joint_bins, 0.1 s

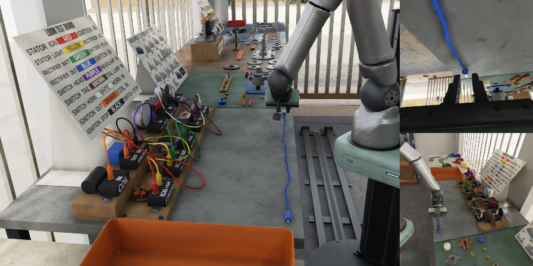R joints 26 13 -19 142 -56 54 -32, 127 -301 28, -62 -41 -67, 55 -84 0, 20. Torso joints 424. Base. Camera 1241 560 527, -59 -71 -39, -75 65 -5

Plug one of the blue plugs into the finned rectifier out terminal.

129 130 127 129 124 124 130 47 128 128 128 128
